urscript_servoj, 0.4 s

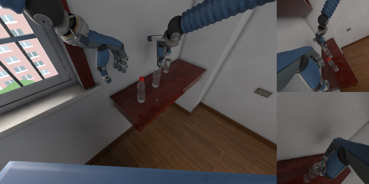R joints 127 17 42 92 -101 -41 82, 828 -114 1057, 10 0 -99, 99 0 10, 11, tips 26 49 197, 29 99 200, 11 72 101, -18 68 91. L joints 163 28 25 131 -84 -15 53, 549 137 1141, 7 -4 -100, -84 53 -8, 70, tips 26 -27 198, 37 -123 200, 7 -123 200, -22 -124 194. Torso joints 271. Camera 103 5 1440, 73 3 -69, 5 -100 0
servoj([2.2234, 0.2980, 0.7282, 1.6023, -1.7591, -0.7084, 1.4368]) # right
rq_move(237) # right
set_thumb([0.026, 0.049, 0.197]) # right
set_index([0.029, 0.099, 0.200]) # right
set_middle([0.011, 0.072, 0.101]) # right
set_ring([-0.018, 0.068, 0.091]) # right
servoj([2.8511, 0.4805, 0.4324, 2.2815, -1.4602, -0.2688, 0.9188]) # left
rq_move(138) # left
set_thumb([0.026, -0.027, 0.198]) # left
set_index([0.037, -0.123, 0.200]) # left
set_middle([0.007, -0.123, 0.200]) # left
set_ring([-0.022, -0.124, 0.194]) # left
set_torso([0.271])

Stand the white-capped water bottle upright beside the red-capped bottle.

servoj([2.2617, 0.2777, 0.7308, 1.7184, -1.7895, -0.7434, 1.5504]) # right
rq_move(255) # right
set_thumb([0.030, 0.072, 0.190]) # right
set_index([0.032, 0.077, 0.193]) # right
set_ring([-0.018, 0.068, 0.090]) # right
servoj([2.8518, 0.4798, 0.4315, 2.2810, -1.4615, -0.2683, 0.9200]) # left
rq_move(137) # left
set_index([0.037, -0.122, 0.200]) # left
set_middle([0.006, -0.123, 0.200]) # left
